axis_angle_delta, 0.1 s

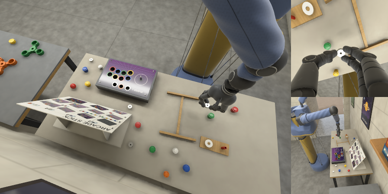R 627 22 110, 0 0 -100, -31 -95 0, 12, tips 0 -17 175, 15 19 178, -15 16 177. Base. Camera 971 -183 765, -36 -17 -92, -40 92 -1

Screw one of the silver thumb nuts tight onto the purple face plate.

position: -1.9 -6.0 0.0; rotation: -0.02 0.03 1.00 12.0; gripper: 0.0; thumb: 0.0 0.6 -0.2; index: 0.0 -0.7 -0.2; middle: 0.0 -0.3 -0.1
base: 0.0 0.0 0.0
